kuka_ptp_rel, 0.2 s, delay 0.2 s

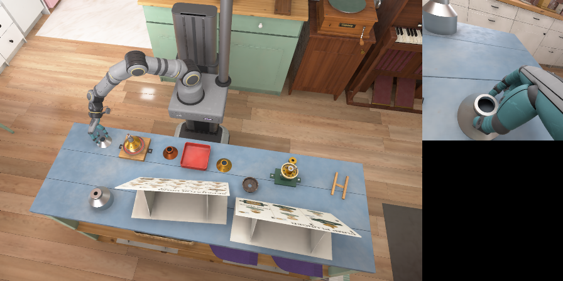R joints 56 51 -17 87 77 54 -79, 360 -401 26, 25 40 -88, 84 -54 0, 24, tips 13 14 104, 12 64 106, 5 37 62. Torso joints 518. Base. Camera 964 264 1203, -50 -9 -86, -16 99 -1

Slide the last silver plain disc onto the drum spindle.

GRIP(6.4)
SET_thumb({thumb_x 0.3, thumb_y 2.2, thumb_z -0.3})
SET_index({index_x 0.7, index_y -2.5, index_z -0.5})
SET_middle({middle_x 0.0, middle_y 0.0, middle_z -1.9})
